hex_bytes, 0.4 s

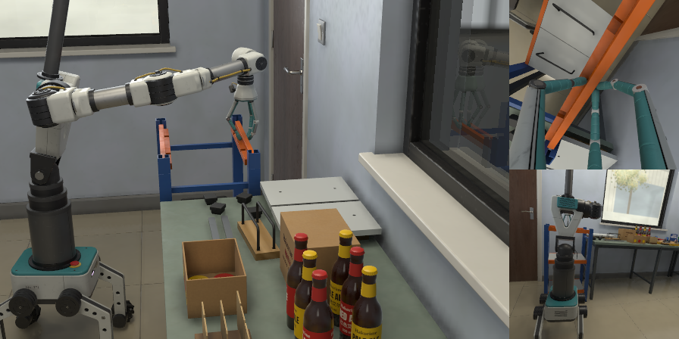R -37 742 2407, 0 100 0, 99 0 17, 15, tips 0 -22 197, 6 8 196, -7 7 196. Base. Camera 1620, 0 34 94, 100 1 0

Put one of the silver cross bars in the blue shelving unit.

800800800800800800C378007CD8168D884D82D745853827800800800
